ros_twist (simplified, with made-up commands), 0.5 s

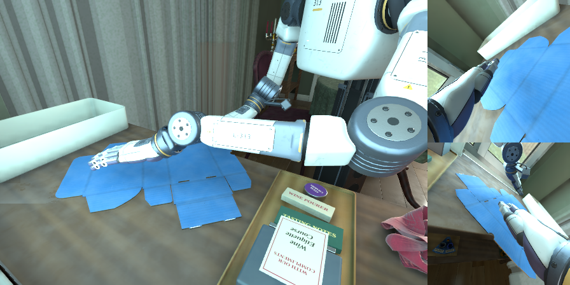R 385 -5 753, 24 9 -97, 91 33 26, 28, tips 55 104 74, 27 143 97, 4 151 105, -18 145 97, -40 123 85. L 688 92 759, 25 -12 -96, -85 45 -28, 29, tips 56 -104 74, 26 -144 97, 5 -153 102, -17 -145 98, -40 -123 85. Camera 632 576 1099, -26 -84 -47, -96 29 2

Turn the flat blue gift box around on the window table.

right_twist: {linear: {x: -0.022, y: -0.068, z: -0.056}, angular: {x: 0.04, y: -0.08, z: 0.52}}
right_gripper: {position: 0.028}
right_thumb: {thumb_x: 0.000, thumb_y: 0.000, thumb_z: 0.000}
right_index: {index_x: 0.000, index_y: 0.000, index_z: 0.000}
right_middle: {middle_x: 0.000, middle_y: 0.000, middle_z: 0.000}
right_ring: {ring_x: 0.000, ring_y: 0.000, ring_z: 0.000}
right_little: {little_x: 0.000, little_y: 0.000, little_z: 0.000}
left_twist: {linear: {x: -0.128, y: 0.001, z: -0.066}, angular: {x: -0.04, y: -0.04, z: 0.33}}
left_gripper: {position: 0.029}
left_thumb: {thumb_x: 0.000, thumb_y: 0.000, thumb_z: 0.000}
left_index: {index_x: 0.000, index_y: 0.000, index_z: 0.000}
left_middle: {middle_x: 0.000, middle_y: 0.000, middle_z: 0.000}
left_ring: {ring_x: 0.000, ring_y: 0.000, ring_z: 0.000}
left_little: {little_x: 0.000, little_y: 0.000, little_z: 0.000}
